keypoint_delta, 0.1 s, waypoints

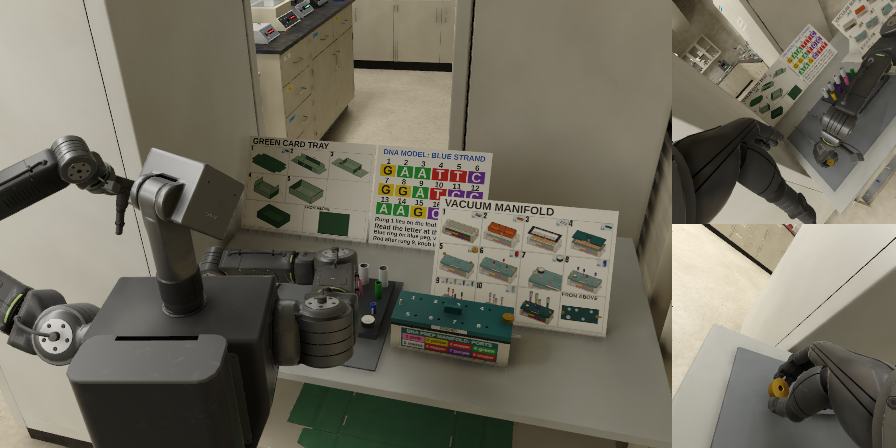R -388 931 1189, -1 100 -1, -72 0 69, 18, tips 12 23 104, 20 54 106, 5 54 105, -8 34 51, -17 30 49. L -448 607 1095, 0 100 0, -46 0 -89, 81, tips 13 10 103, 18 -89 104, 3 -90 105, -11 -90 102, -24 -88 86. Base. Camera 1780, -2 50 86, 100 4 0

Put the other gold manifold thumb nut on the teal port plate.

R541489496490499508512500489t502513496i499494499m500495498r500500500l501500500 L501500500501500499499499500 B500500500
